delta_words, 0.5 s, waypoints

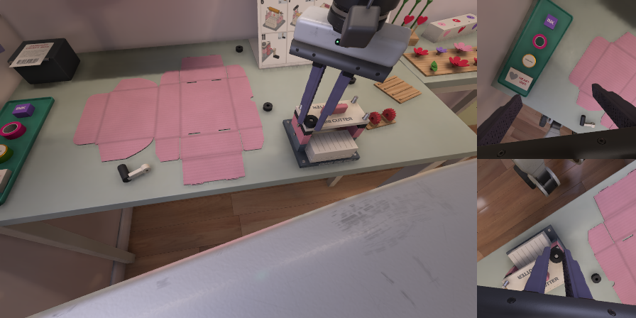R 139 280 273, 0 100 0, -85 0 52, 23. L -443 171 282, 0 100 0, 65 0 76, 128. Base. Head -20 57. Camera 389, 0 84 54, 100 0 0

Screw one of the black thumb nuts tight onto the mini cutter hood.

R right 1 cw 64 close 22 L right 0 B500500500
